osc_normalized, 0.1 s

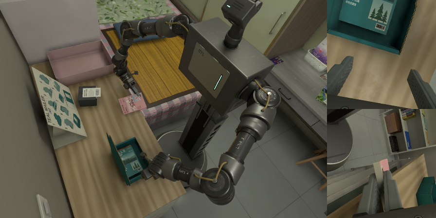R 245 -376 45, -19 88 -44, 4 45 89, 9. L 486 155 136, -1 -21 -98, -100 0 1, 84. Base. Camera 750 399 1227, -41 -40 -82, -82 56 14

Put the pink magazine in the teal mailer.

[-0.001, 0.000, 0.003, 0.000, 0.000, 0.000, 1.00, 0.000, 0.000, 0.000, 0.000, 0.000, 0.000, -0.52, 0.000, 0.000, 0.000]
